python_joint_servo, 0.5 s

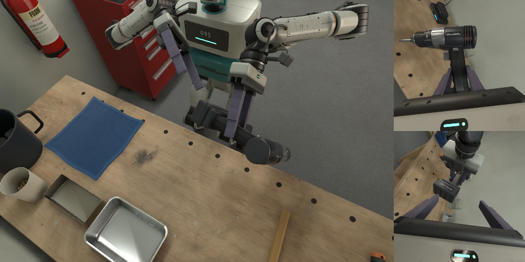R joints 99 9 -53 96 -119 69 149, 509 155 354, 60 73 -33, 49 -1 87, 128. L joints -23 129 51 105 84 -66 129, 580 321 291, 81 14 -57, 58 -26 77, 42. Torso joints 254. Camera 883 420 804, -44 -31 -84, -49 87 -7
right.servo_j([1.722, 0.159, -0.928, 1.671, -2.082, 1.204, 2.598])
right.gripper.move(0.128)
left.servo_j([-0.403, 2.250, 0.886, 1.837, 1.465, -1.147, 2.254])
left.gripper.move(0.042)
torso.move(0.254)

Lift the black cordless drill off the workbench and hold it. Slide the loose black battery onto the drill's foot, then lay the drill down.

right.servo_j([1.725, 0.169, -0.921, 1.684, -2.075, 1.213, 2.601])
left.servo_j([-0.493, 2.219, 0.884, 1.766, 1.593, -1.063, 1.794])
left.gripper.move(0.032)
